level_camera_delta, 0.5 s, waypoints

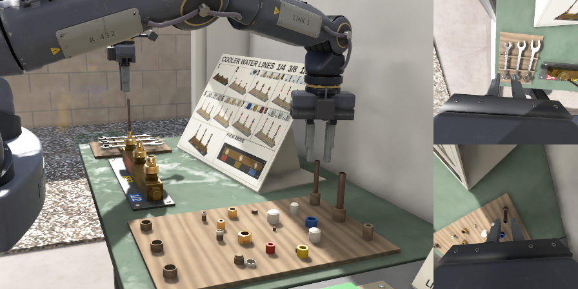R 196 242 843, 0 100 -1, 100 0 -5, 22. L -264 181 1326, 0 100 0, 35 0 -94, 24. Base. Camera 1131, 0 26 97, 100 -1 0

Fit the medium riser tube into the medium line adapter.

R499547501 L500500500 B500500500
